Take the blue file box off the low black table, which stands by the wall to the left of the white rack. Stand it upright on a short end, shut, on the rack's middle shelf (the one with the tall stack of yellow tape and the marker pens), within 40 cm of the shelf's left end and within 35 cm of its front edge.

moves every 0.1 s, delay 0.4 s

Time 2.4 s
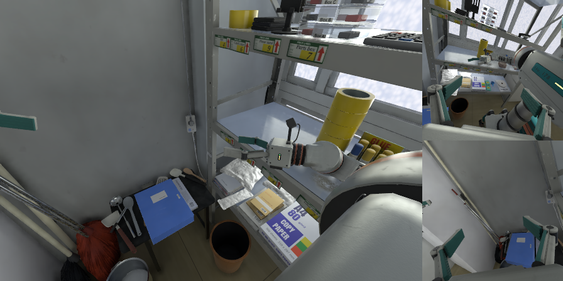C536 R513590365409512540541533585144e633593281 L420542303593530521526487404144e358582229 E467536

R558487459489502504485e481515421 L509547528487483499484
R553481455493503509500e465528419 L509549528487482498500
R546475456496505513471e453533424 L509549527487482498468
R533472465500506517500e449534437 L508550526488481497500
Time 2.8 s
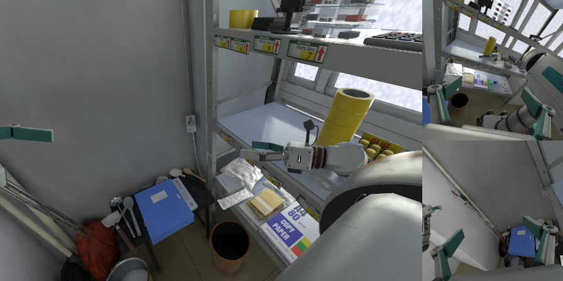C536 R529589357409516539542544579144e633593262 L422554310590533530539476411144e360587227 E467536

R521471477503507519500e451531455 L507547524489482497500
R510479488503505515500e470517473 L504534517492486498500
R504488495e491500485 L502518509
R501495499501501504485e508486493 L501506503499497500484
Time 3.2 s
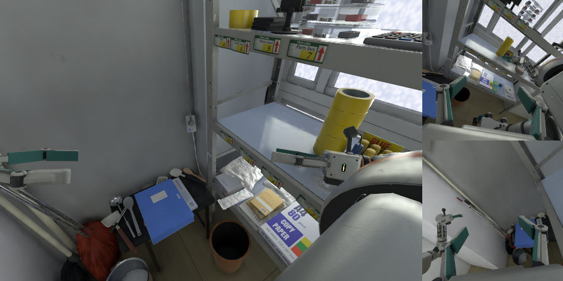C536 R545582344410508544540554574115e621602236 L425570319583536542554463425112e364596225 E467536

R500493503502502506500e499498496 L502511505498495499500
R499487507504505512500e480518497 L504526512496490497500
R498479512506508518500e463535501 L505539518494484495500
R496476517507510521500e459538504 L506546521493481494500e527535487
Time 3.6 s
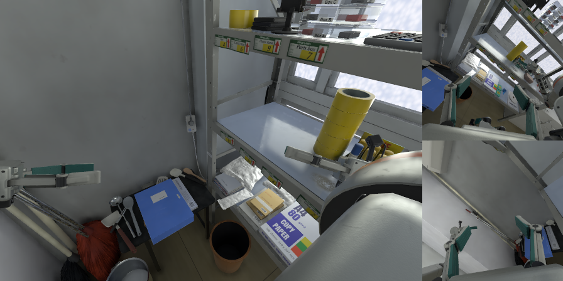C536 R547577340412495548537557574100e614605229 L426579324578538549562457435096e367601223 E467536

R494474521507510523500e466533509 L505546521494479493500
R493475524506510523500e470528513 L505545520495478492500
R492475527505510524500e473527519 L504544518497478492500
R491475530504510524500e470528524 L504542517498478491500
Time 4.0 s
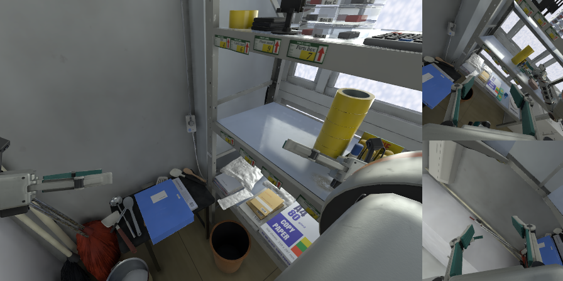C536 R547570344420475554532559574100e606612229 L428591329571538559569449449096e372609220 E467536

R489475532503510524500 L502540515500478491500
R486475534502509524500 L501538515501478491500
R483475535500508524500 L499536513503478492500
R479474536499507524500 L498534511505478492500
